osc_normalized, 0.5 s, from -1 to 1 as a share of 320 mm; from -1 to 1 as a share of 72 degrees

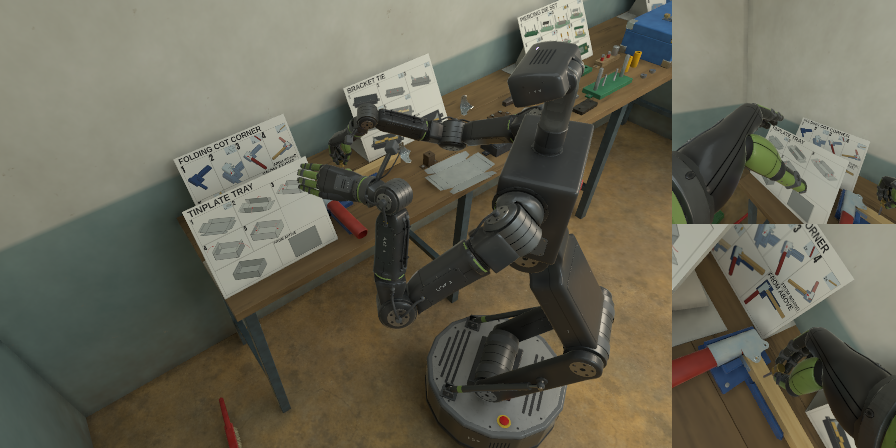R 669 -148 154, -1 -2 -100, 100 0 -1, 6, tips 15 35 124, 22 60 126, 4 53 125, -13 51 122, -28 53 109. L 485 248 448, 63 -55 -55, -78 -46 -43, 96, tips 15 12 123, 21 -106 124, 4 -106 125, -13 -107 122, -28 -104 102. Base. Camera -8 1012 1172, 38 -60 -70, -89 -45 -9

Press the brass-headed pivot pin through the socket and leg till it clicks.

[0.032, 0.038, -0.021, 0.003, -0.005, 0.001, 1.00, 0.000, -0.019, 0.006, 0.001, 0.004, 0.001, 0.002, 0.006, 0.003, 0.000, 0.000, 0.000, 0.000, 0.000, 0.000, -0.001, 0.000, 0.000, 0.000, 0.000, 0.000, -1.00, 0.000, 0.000, 0.000, 0.000, 0.000, 0.000, 0.000, 0.000, 0.000, 0.000, 0.000, 0.000, 0.000, 0.000, 0.000, 0.000, 0.000, 0.000]
